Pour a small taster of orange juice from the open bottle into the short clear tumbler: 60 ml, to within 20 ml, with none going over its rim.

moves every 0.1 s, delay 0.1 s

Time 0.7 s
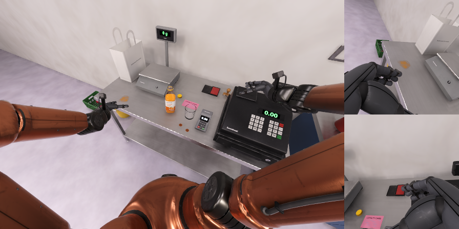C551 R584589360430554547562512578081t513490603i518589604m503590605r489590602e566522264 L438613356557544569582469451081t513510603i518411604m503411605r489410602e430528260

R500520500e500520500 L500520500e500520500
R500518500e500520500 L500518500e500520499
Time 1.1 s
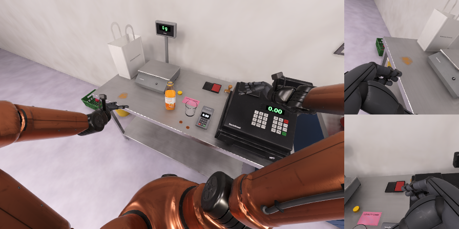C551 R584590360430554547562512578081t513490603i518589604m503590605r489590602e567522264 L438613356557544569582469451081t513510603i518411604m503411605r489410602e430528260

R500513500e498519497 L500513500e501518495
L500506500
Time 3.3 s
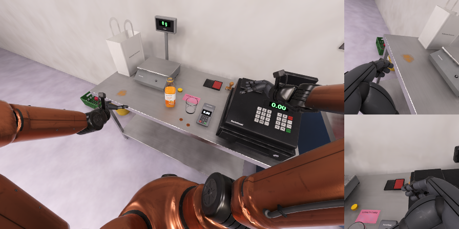C551 R584588360430554547562512578081t513490603i518589604m503590605r489590602e568523262 L438611356558544569582469451081t513531589i518390590m503389591r489389588e430529259

Re509503492
Re508504492
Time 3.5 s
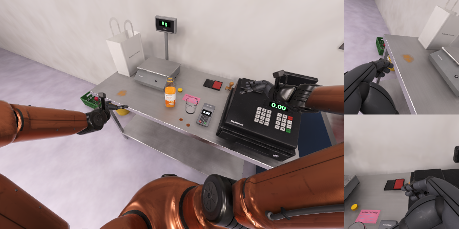C551 R584588360430554547562512578081t513490603i518589604m503590605r489590602e570524260 L438612356558544569582469451081t513531589i518390590m503389591r489389588e430529259

Re508504493
R500499500e510504492
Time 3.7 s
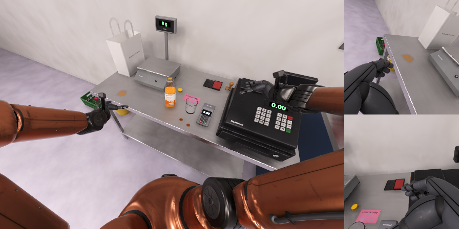C551 R584588360430554547562512578081t513490603i518589604m503590605r489590602e572525259 L438612356558544569582469451081t513531589i518390590m503389591r489389588e430529259

Re511505491
Re512506491
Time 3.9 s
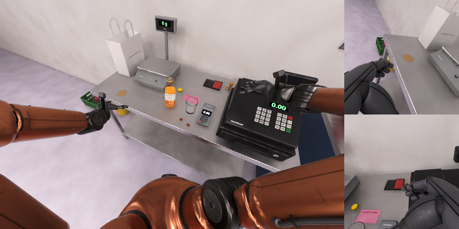C551 R584588360430554547562512578081t513490603i518589604m503590605r489590602e574525257 L438612356558544569582469451081t513531589i518390590m503389591r489389588e430529259

Re513507491
Re513507490
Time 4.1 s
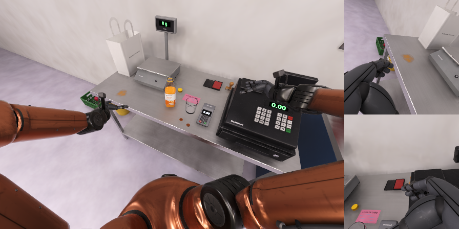C551 R584588360430554547562512578081t513490603i518589604m503590605r489590602e576527255 L438612356558544569582469451081t513531589i518390590m503389591r489389588e430529259

Re513508490
Re513509491 Lt500499501i500503503m500504503r500504503
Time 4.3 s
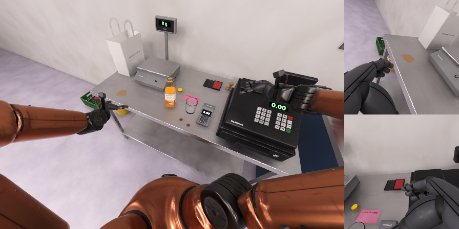C551 R584588360430554547562512578081t513490603i518589604m503590605r489590602e579528253 L438612356558544569582469451081t513531589i518390590m503389591r489389588e430529259

R495503503501501498500 L502502503501502500500t500495504i500505504m500505504r500505504
R489507506502501497500 L505504508502504500500m500505504r500505504
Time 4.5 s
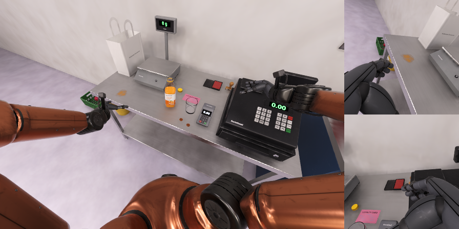C551 R584588360430554547562512578081t513490603i518589604m503590605r489590602e582530251 L438612356558544569582469451081t513531589i518391590m503390591r489389588e430529259

R480512512503502495500 L509509516503507500500t500496504i500503503r500503503
R472518518504504493500 L513513523505509500500m500502501
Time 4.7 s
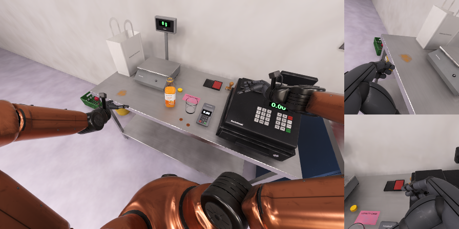C551 R582590362432555548563510577081t513490603i518589604m503590605r489590602e585532251 L439612358560543568580470449081t513528592i518394593m503394594r489393591e429530261

R468523520505504493500 L515514526506511500500t500501500i500499500r500501501
R466525520505504492500e549552527 L517515527506512500500t500496502i500505502m500503501
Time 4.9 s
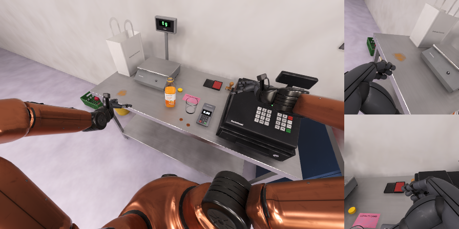C551 R576593366436557552565504576081t513490603i518589604m503590605r489590602e593538252 L442615363564541565577472442081t513526594i518395594m503395595r489394592e427534266

R464526521505505491500e534545543 L517516529506513500500t500500499i500502501m500500501
R461528522506505491500 L517517531507514500500t500494503i500505503m500502501
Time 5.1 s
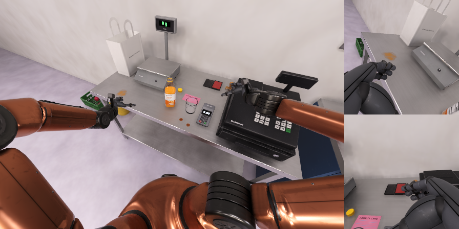C551 R568600370441558555567498574081t513490603i518589604m503590605r489590602e604550257 L445618368570538560571475434081t513526594i518395594m503396595r489395593e424539272

R460533518507506490500 L518518532507514500500t500501500i500498499m500499500
R463537512508507488500 L519518532507514500500t500500501i500501500m500501500e492538529
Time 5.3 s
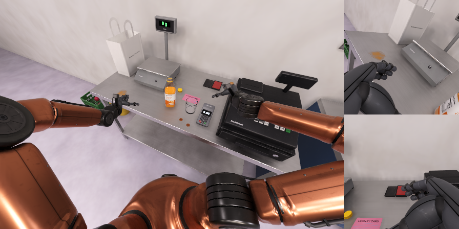C551 R561607375447560560569490571081t513490603i518589604m503590605r489590602e610560269 L450622375576535555563478426081t513524594i518398596m503396596r489395593e421546279

R468541503508507488500 L520517532507514500500t500503498i500497498m500499499e494541527
R474545493508507488500 L520517532507514500500t500502499e495545526
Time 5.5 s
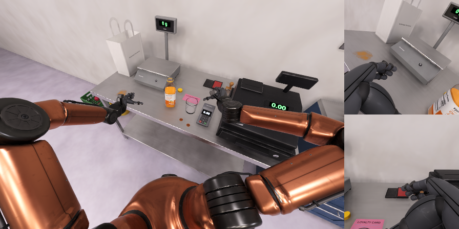C551 R553615378455561566572480567081t513490603i518589604m503590605r489590602e610568283 L454626382582532548555482418081t513524595i518398595m503396596r489395593e419555285

R482547483508507487500 L519518532508514500500e500547525
R489547476507507487500 L519517533508514501500m500499500e508548526
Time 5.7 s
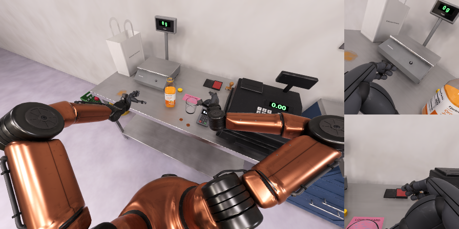C551 R547625376464560571573470562081t513490603i518589604m503590605r489590602e608578295 L459630389586530541546487412081t513525594i518397595m503396596r489395593e418564291

R493544473507506489500 L518516531507513501500
R495540474506506490500 L517513528506512500500
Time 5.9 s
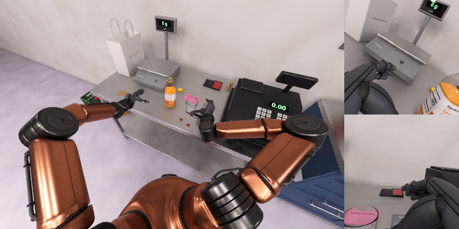C551 R544636371474559576572459556081t513490603i518589604m503590605r489590602e606590303 L463634396590528533536492407081t513525595i518396594m503396595r489395593e420575296

R497533478505505492500e490544512 L514511522505509500500
R498523485503503495500e495538501 L510507515504506500500
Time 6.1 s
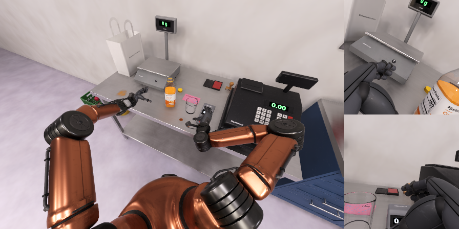C551 R543645366481557580570451551081t513490603i518589604m503590605r489590602e603601308 L467637402593527525527496404081t513525595i518396594m503395596r489395593e425584302

R500513491502502497500e499526496 L506503508503504500500
Re500511497 L502501503
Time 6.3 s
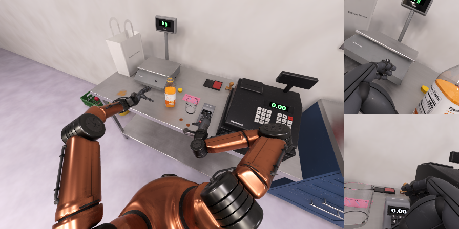C551 R543650362485556582569447548081t513490603i518589604m503590605r489590602e601609308 L469639405594526521522499402081t513525595i518396594m503395596r489395593e429591304

R500500499
hold
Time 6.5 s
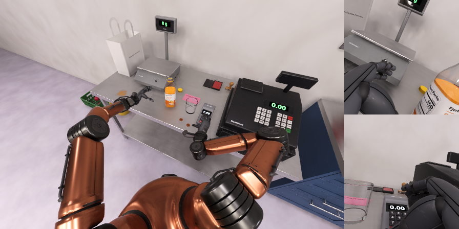C551 R543651361487555583569445547081t513490603i518589604m503590605r489590602e601612308 L470639406595526520520500402081t513525595i518396594m503395596r489395593e430593305

hold
L507503501t500498501i500501500m500501500r500503502
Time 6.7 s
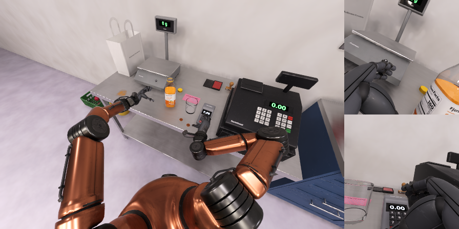C551 R543651361487555582569445547081t513490603i518589604m503590605r489590602e602612308 L470640406595526520520500402081t513525595i518396594m503395596r489395593e430593305

L515509503t500491504i500505502m500503501r500506504
L524516505t499495503i500504503m500505503
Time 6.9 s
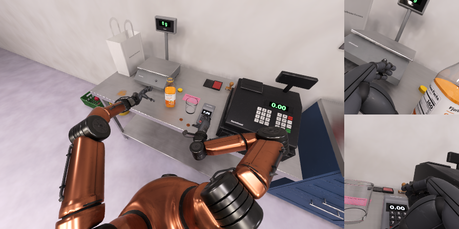C551 R543651361487555582569446547081t513490603i518589604m503590605r489590602e602612308 L472641406595526520520500402081t513525595i518396594m503395596r489396593e431594305

L531520507t500497502i500502502r500505503
L535519507t500502500i500501502m500503503r500504502
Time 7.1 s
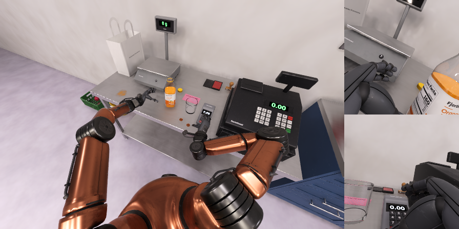C551 R543651361487555582569446547081t513490603i518589604m503590605r489590602e601612308 L477645408595526520520500402081t513520598i518399596m503398597r489400596e434597307

L534516507t500499501i500503502m500504503r500504503
L530510506t500499501i500504503m500504503r500504503
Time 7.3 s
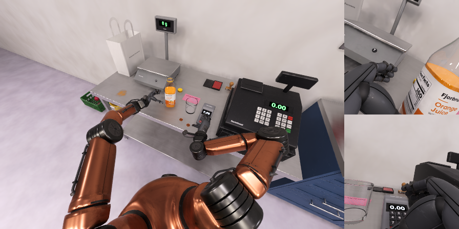C551 R543651361487555582569446547081t513490603i518589604m503590605r489590602e601612308 L485649409595526520520500402081t513520598i517400597m503400599r490402597e439602308

L526506505t500497502i500505503m500505503r500504503
L522503504t500497502i500504503m500504503r500504502
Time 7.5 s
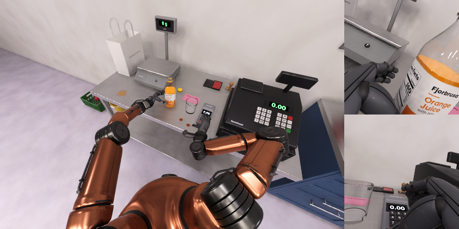C551 R543651361487555582569446547081t513490603i518589604m503590605r489590602e601612308 L491651411594526520521500402081t513519599i517402599m503403601r490404599e445606309

L517502503i500505503m500504503
L509501502t500497501i500505503m500504502
